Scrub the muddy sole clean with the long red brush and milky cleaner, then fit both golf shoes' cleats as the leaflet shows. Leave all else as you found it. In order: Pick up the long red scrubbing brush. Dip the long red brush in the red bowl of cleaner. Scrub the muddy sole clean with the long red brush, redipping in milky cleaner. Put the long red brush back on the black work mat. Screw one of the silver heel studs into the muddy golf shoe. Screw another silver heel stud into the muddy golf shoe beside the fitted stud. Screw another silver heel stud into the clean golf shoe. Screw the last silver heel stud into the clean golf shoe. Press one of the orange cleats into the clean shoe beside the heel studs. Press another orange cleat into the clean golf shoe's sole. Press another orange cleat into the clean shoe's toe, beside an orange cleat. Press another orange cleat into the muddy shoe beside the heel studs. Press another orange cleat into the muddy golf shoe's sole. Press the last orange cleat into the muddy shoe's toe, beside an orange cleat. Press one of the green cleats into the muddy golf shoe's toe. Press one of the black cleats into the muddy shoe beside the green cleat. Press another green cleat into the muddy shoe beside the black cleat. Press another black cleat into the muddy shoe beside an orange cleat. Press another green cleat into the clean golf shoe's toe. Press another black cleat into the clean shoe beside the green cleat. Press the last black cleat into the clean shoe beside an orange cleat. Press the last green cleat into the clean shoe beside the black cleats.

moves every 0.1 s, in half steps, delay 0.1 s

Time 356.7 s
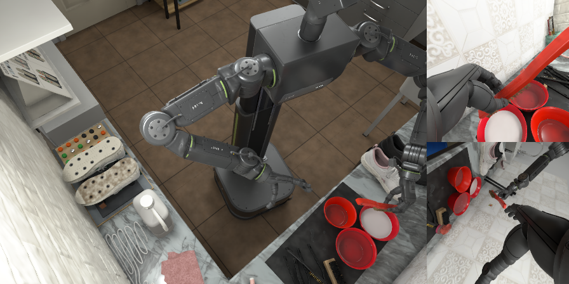C561 R564736327537542417591500540080t513469589i518610590m503611591r489611588l474605570e462681363 L660764332458587473470515594013t513474605i520448605m506447605r491464547l482465543e693702432

L521546483515460515500
L517548485515462515500
L518552487513466514500
L514564489510476510500
L510574494e473536475
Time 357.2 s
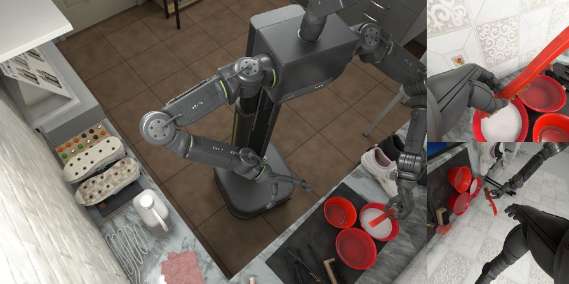C561 R564736327537542417591500540080t513469589i518610590m503611591r489611588l474605570e462681363 L665775329456585472447500585013t513474605i520448605m506447605r491464547l482465543e688711429

L506584496e469538475
L502586500e467540477
L500576502e467538481
L498560504e473530485
L496538508e482522495
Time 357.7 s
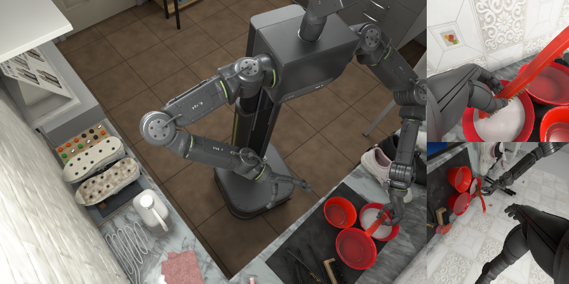C561 R564736327537542417591500540080t513469589i518610590m503611591r489611588l474605570e462681363 L665792328455585472445499584013t513473605i520448605m506447605r491464547l482465543e682719425

L494518512e490516504
L494504512e496508510
Le498504506
L502498500
L506500492
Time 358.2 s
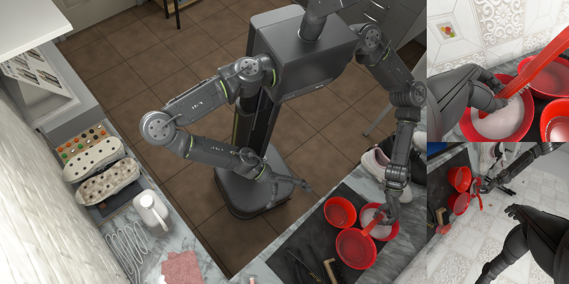C561 R564736327537542417591500540080t513469589i518610590m503611591r489611588l474605570e462681362 L665795329456585472445499583013t513473605i520448605m506447605r491464547l482465543e681721426

L510500488
L509498486
L508496490
hold
L498498504
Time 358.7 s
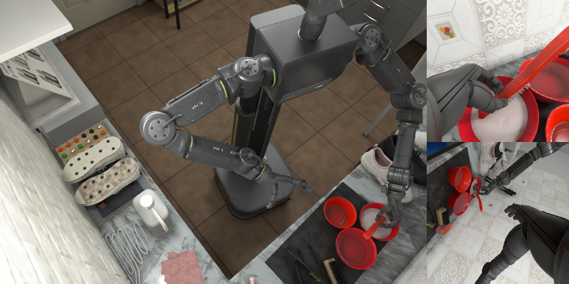C561 R564736327537542417591500540080t513469589i518610590m503611591r489611588l474605570e462681362 L666795327456585472445499583013t513473605i520448605m506447605r491464547l482465543e680719423

L492498510
L489498516
L489498518
hold
L496498508
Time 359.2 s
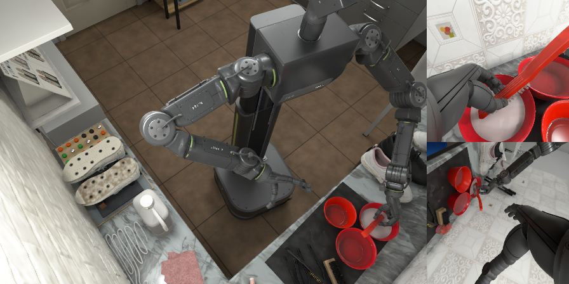C561 R564736327537542417591500540080t513469589i518610590m503611591r489611588l474605570e462681362 L665795329456585472445499583013t513473605i520448605m506447605r491464547l482465543e680721426

L502500500t503477491m498511496
L506498494
L510498488
L509498486
hold
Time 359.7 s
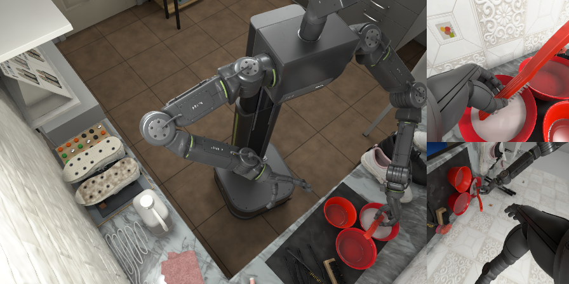C561 R564736327537542417591500540080t513469589i518610590m503611591r489611588l474605570e462681362 L666795327456585472445499583013t513474605i519448605m504448605r491464547l482465543e680720424

hold
L498498504
L494496510
L494482512
L494464510e517484515
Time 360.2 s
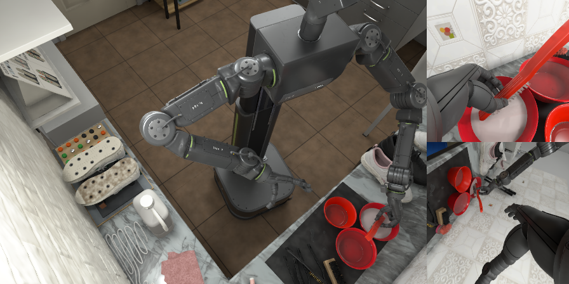C561 R564736327537542417591500540080t513469589i518610590m503611591r489611588l474605570e462681362 L666794328456585472445499583013t513474605i519448605m504448605r491464547l482465543e681720425

L498434506e529468515
L500410504t501477491m500510496e537456517
L494398506498504498500e539450521
L488400510496510496500e537450521
L482414513490520492500e531452519
